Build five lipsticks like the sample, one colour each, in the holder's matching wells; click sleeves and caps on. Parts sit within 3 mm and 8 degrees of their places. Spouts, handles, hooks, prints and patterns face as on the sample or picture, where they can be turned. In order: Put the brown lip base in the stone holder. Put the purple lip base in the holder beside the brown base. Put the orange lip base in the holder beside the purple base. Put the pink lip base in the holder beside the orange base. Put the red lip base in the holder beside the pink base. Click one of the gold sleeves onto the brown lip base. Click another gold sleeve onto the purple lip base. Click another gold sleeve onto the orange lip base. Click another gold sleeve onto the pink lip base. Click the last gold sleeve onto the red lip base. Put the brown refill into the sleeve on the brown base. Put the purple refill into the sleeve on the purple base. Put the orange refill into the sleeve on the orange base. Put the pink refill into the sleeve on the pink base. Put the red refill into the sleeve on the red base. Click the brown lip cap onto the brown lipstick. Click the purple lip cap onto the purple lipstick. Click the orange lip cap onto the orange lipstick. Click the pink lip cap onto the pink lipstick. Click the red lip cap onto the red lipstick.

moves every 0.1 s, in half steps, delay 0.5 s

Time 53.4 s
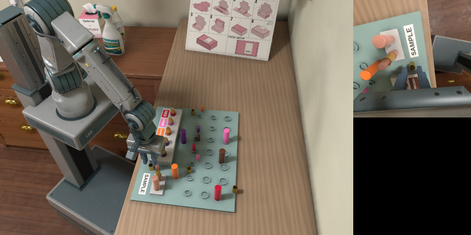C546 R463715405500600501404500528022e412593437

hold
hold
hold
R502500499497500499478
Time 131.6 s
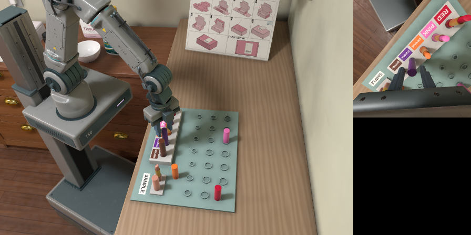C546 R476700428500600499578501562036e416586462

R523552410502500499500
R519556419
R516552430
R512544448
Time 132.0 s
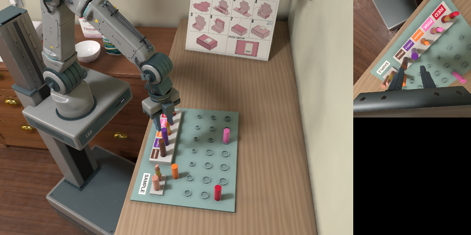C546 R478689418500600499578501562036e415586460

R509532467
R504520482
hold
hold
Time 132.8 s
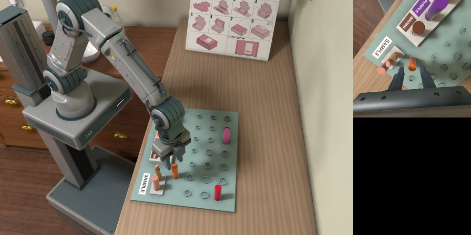C546 R484705396500600500578500562036e429598444

R501528502
R501526502
R500520500
R500512500
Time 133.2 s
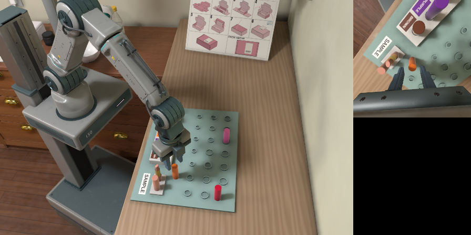C546 R484705396500600500578500562036e429598444

R500506500
hold
hold
hold
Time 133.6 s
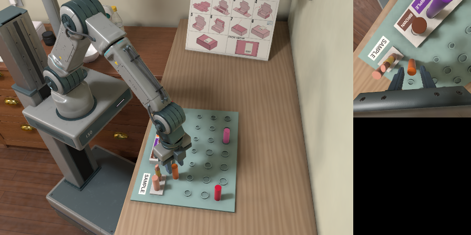C546 R484711396500600500578500562036e431600443

R500500500500500500463
hold
hold
hold
R498486501
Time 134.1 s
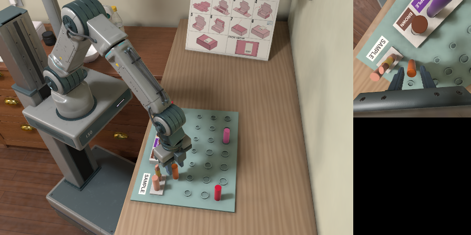C546 R484712396500600500578500562036e431600442

R498464501
R498436505
R497412515
R494404535
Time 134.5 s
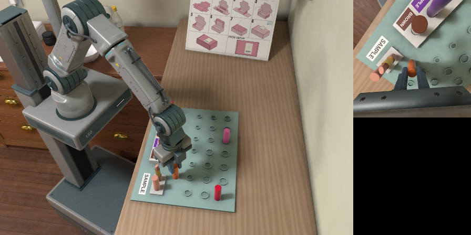C546 R484712396500600500578500562019e431600442

R492410559
R489430579
R489452595
R486470603
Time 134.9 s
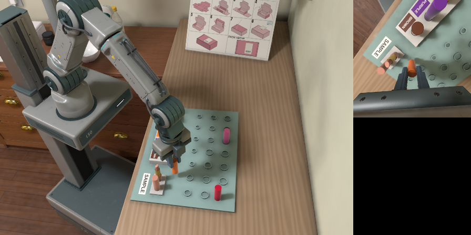C546 R484699398500600500578500562019e426595447

R485484609
R485496602
R487508589
R493518566
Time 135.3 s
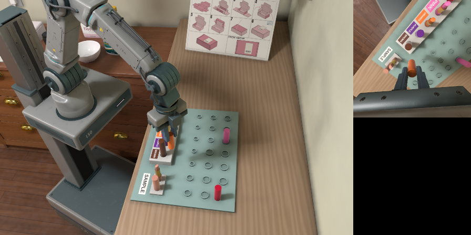C546 R482684414500600500578500562019e416587458

R496524539
R498520517
hold
R500502500
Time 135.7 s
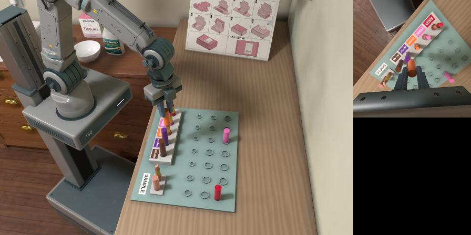C546 R478683435500600500578500562019e408583468

hold
hold
R500512500
R500526500501500497500
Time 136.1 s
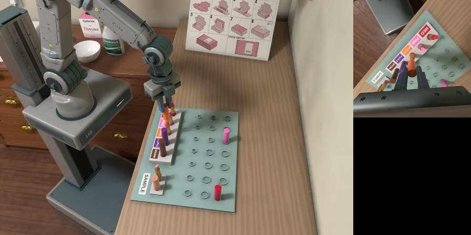C546 R478686440500600500578500562019e408583469

R500534500
R500532500
R500528500
R500522500
R500512500
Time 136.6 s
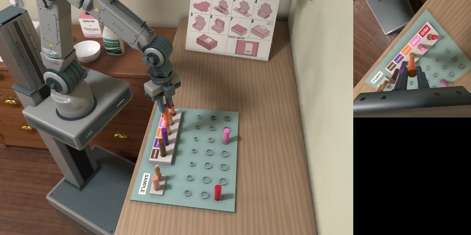C546 R478688440500600500578500562019e409583468

hold
hold
hold
R500516500
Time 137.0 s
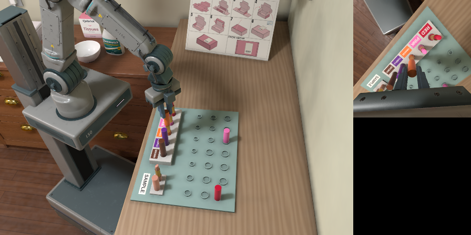C546 R478695440501600500578499562019e412584467

R500532500
R500538500
R500532500
R499526498
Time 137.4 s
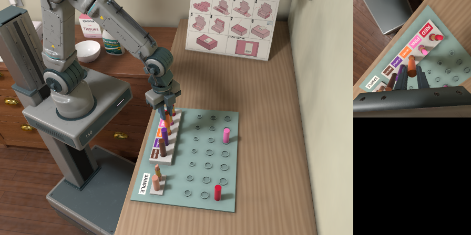C546 R478696440501600500578499562019e412584467

R500522500
R500522500
R500526500
R500528500
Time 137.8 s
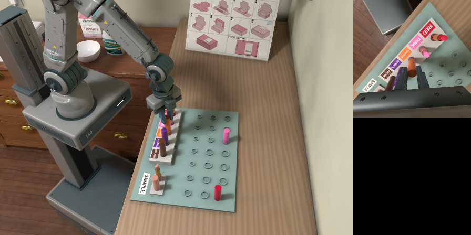C546 R478703441501600500578499562019e416586465

R500526500
R500520500
R500512500
R500506500
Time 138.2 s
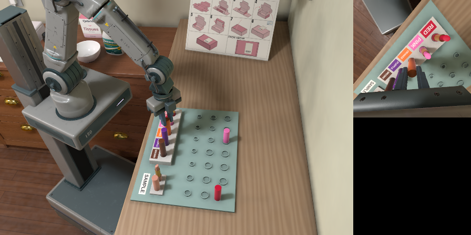C546 R478703440501600500578499562019e417586465

R500500500
hold
hold
R500500500500500500518
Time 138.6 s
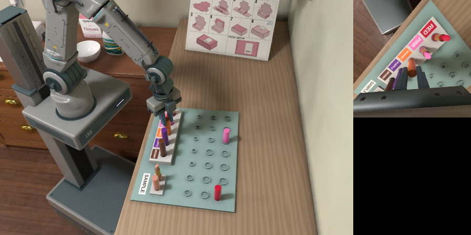C546 R478703440501600500578499562019e417586465

hold
hold
hold
R500496500
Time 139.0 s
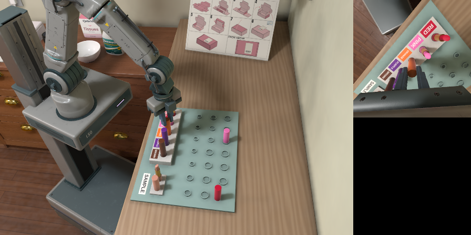C546 R478703440501600500578499562019e416586465

R500480500
R502458499
R514436497
R531430494
R559456490
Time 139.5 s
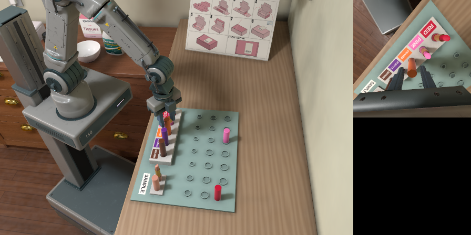C546 R478703440501600500578499562037e416586465

R579492486
R592520484
R592528484
R590530485500500500500
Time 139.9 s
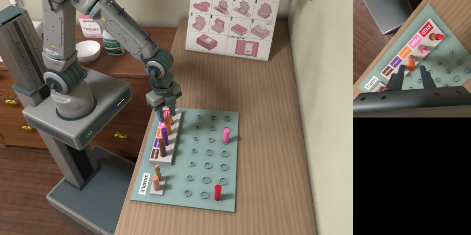C546 R480693440502600500578499562037e412584467

R592532484
R592534484498500501500
R587532484
R577530487
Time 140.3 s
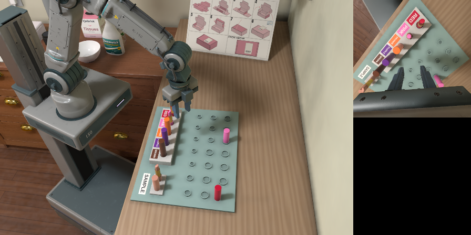C546 R497692437501600500578499562037e426591462

R566528487
R545522491
R529518495
hold
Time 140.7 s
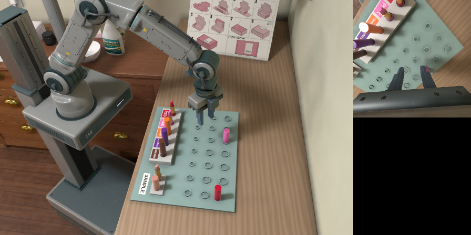C546 R516698434500600500578500562037e443603458

R504504500
hold
hold
R499510498
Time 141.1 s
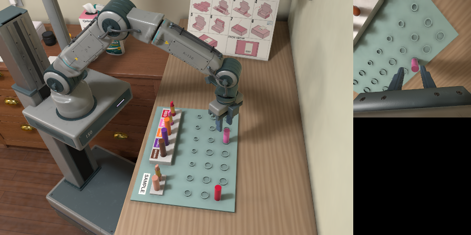C546 R529704432500600500578500562037e452612456

R499520498
R499528498
R500528500
R500520500
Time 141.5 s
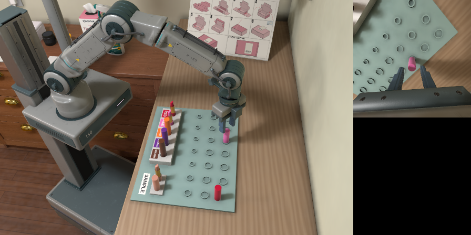C546 R530705432500600500578500562037e452612456

R500512500
hold
R500502500
hold
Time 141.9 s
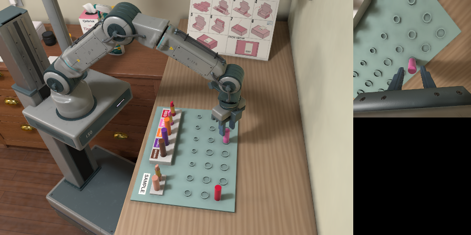C546 R530710432500600500578500562037e454614455

hold
R500500500500500500463
hold
hold
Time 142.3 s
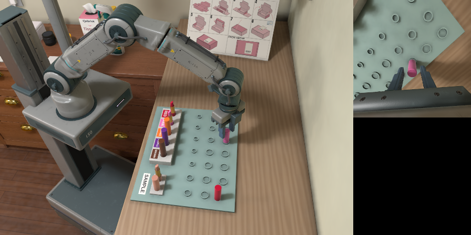C546 R530711432500600500578500562037e454615455

hold
R496488502
R489468504
R468452513
R441444526
R421442534
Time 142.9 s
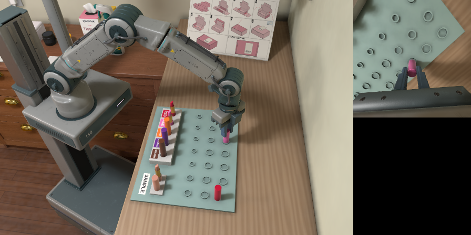C546 R530712432500600500578500562019e454615455

R409446539
R408450539
R409452539
R408454539
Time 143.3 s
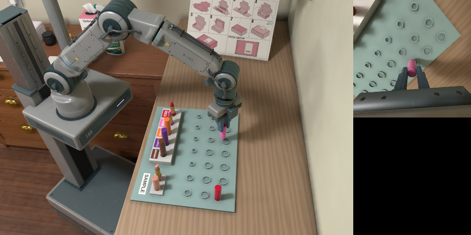C546 R523703435500600500578500562019e447606458

R406456540
R411462538
R421476534
R439494527
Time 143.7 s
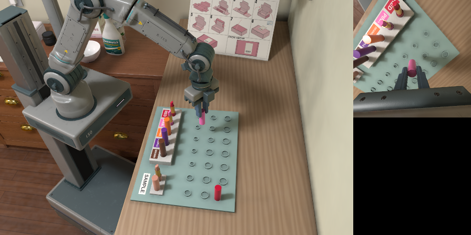C546 R504692443501600499578500562019e429592465

R463510516
R482516508
hold
hold
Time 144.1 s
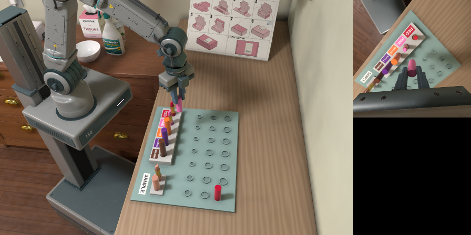C546 R485684450501600500578500562019e410583471

hold
hold
R501512497
R499526498
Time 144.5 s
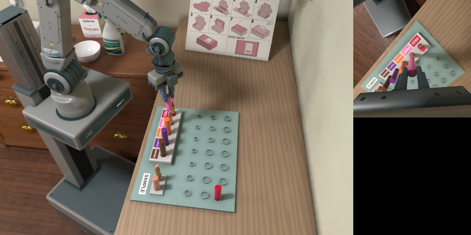C546 R480686453500600500578500562019e407582472

R499534498
R500534500
R500528500
R500520500
hold
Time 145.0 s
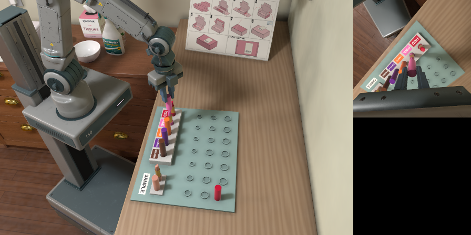C546 R480688452500600500578500562019e408583472

R500504500
hold
hold
R500516500
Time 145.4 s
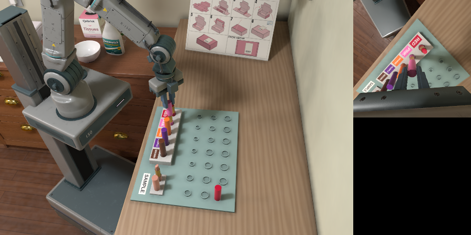C546 R480694452500600500578500562019e412584471

R499532498
R500538500
R500532500
R498526501
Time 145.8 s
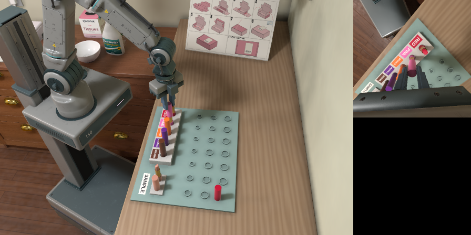C546 R480696452500600500578500562019e412584471

R498522501
R500524500
R500526500
hold
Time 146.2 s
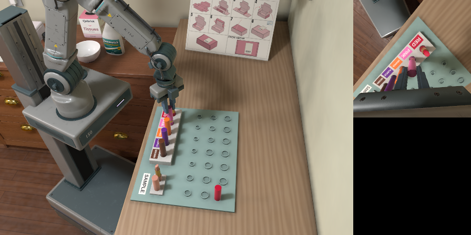C546 R480702452500600500578500562019e416585469

hold
R499518498
R499510498
R497504499
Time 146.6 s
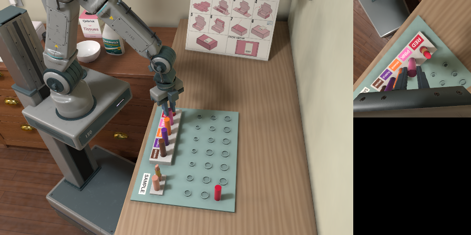C546 R480703452500600500578500562019e417586469

R498500501
hold
R500500500
hold
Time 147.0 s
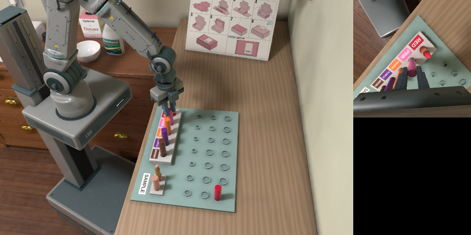C546 R480703452500600500578500562019e417586469

hold
R499500498500500500517
hold
hold
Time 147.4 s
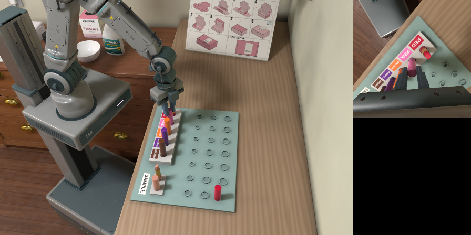C546 R480703453500600500578500562019e417586469

hold
R500486500
R500464500
R504440491
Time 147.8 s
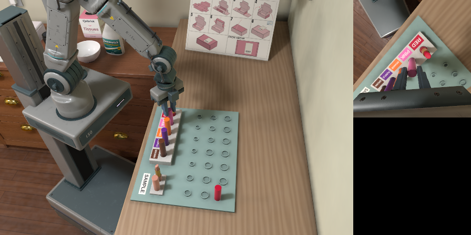C546 R480703452500600500578500562036e417586469

R513418474
R525424450
R535454423
R544488405
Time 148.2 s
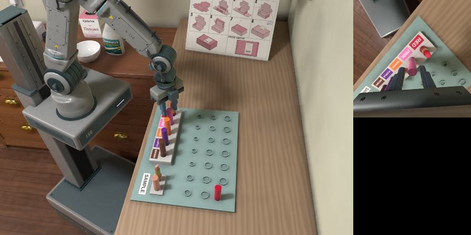C546 R480700452500600500578500562036e414585470

R548512401
R546524401
R546528401
R546530401
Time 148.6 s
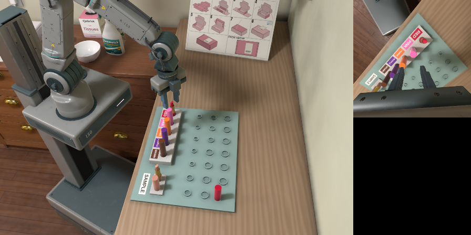C546 R484685442500600500578500563036e412584468

R546530401
R546530401
R544528402
R544530402
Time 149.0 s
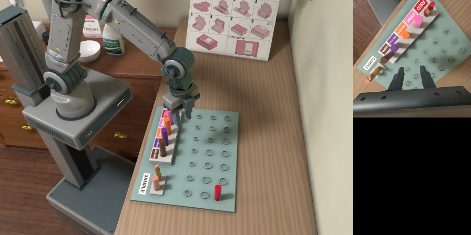C546 R495689421500600500578500562036e426591458

R544530402
R544530410502500499500
R539528421
R530524438
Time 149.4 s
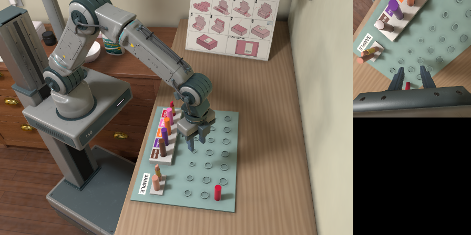C546 R505695400500600500578500562036e438603445

R520518457
R510512476
R504506491
hold
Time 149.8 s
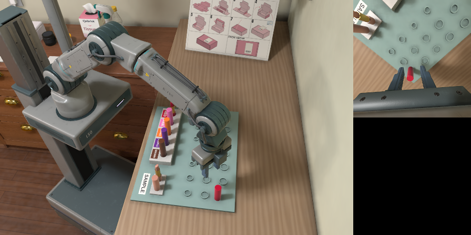C546 R514702381499600501578500562036e447621432

hold
R501512502
R502524504497500499500
R502530504
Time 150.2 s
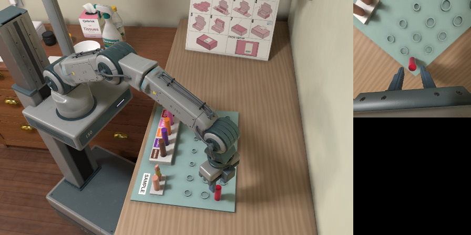C546 R517704375500600501578500563036e450628428

R499526503
R498520501
R500512500
hold
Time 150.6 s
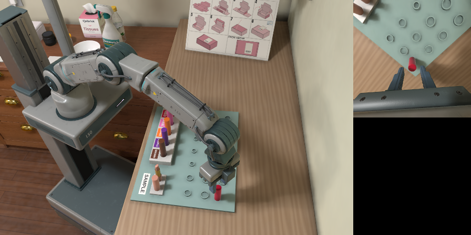C546 R517707375500600500578500563036e450628428

hold
hold
R500500500500500500463
hold
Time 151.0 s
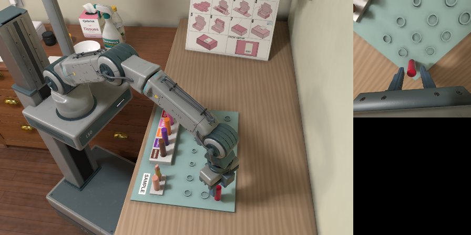C546 R517711376500600500578500563036e451629428

hold
hold
R497490504
R496472509
R487456530
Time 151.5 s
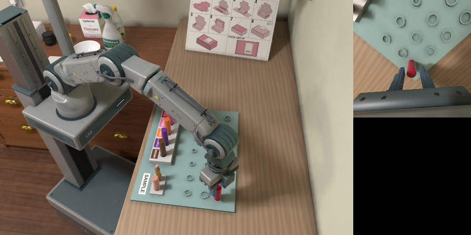C546 R517712376500600500578500563020e451629428

R476454561
R468458584
R464462593
R463468594
